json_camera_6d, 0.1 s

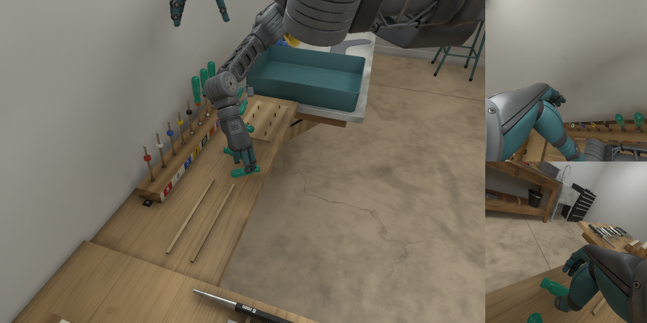R 9 -1 945, 12 73 67, 30 62 -73, 50, tips 15 14 124, 23 79 125, 6 79 125, -10 40 66. L -99 -349 785, 0 76 65, 99 -9 11, 96, tips 15 12 123, 21 -106 124, 4 -106 125, -13 -107 122. Base. Camera 667, 0 -76 -65
{"right": {"position": [0.009, -0.001, 0.945], "rotation": [0.947, -0.286, 0.144, 0.298, 0.619, -0.727], "gripper": 0.050, "thumb": [0.015, 0.014, 0.124], "index": [0.023, 0.079, 0.125], "middle": [0.006, 0.079, 0.125], "ring": [-0.010, 0.040, 0.066]}, "left": {"position": [-0.099, -0.349, 0.785], "rotation": [-0.140, -0.644, 0.752, 0.990, -0.090, 0.108], "gripper": 0.096, "thumb": [0.015, 0.012, 0.123], "index": [0.021, -0.106, 0.124], "middle": [0.004, -0.106, 0.125], "ring": [-0.013, -0.107, 0.122]}, "base": [0.000, 0.000, 0.000]}

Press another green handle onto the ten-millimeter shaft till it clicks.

{"right": {"position": [0.010, 0.014, 0.957], "rotation": [0.948, -0.285, 0.144, 0.297, 0.620, -0.726], "gripper": 0.040, "thumb": [0.015, 0.019, 0.124], "index": [0.023, 0.074, 0.125], "middle": [0.006, 0.074, 0.125], "ring": [-0.010, 0.040, 0.065]}, "left": {"position": [-0.099, -0.349, 0.785], "rotation": [-0.140, -0.644, 0.752, 0.990, -0.090, 0.108], "gripper": 0.096, "thumb": [0.015, 0.012, 0.123], "index": [0.021, -0.106, 0.124], "middle": [0.004, -0.106, 0.125], "ring": [-0.013, -0.107, 0.122]}, "base": [0.000, 0.000, 0.000]}
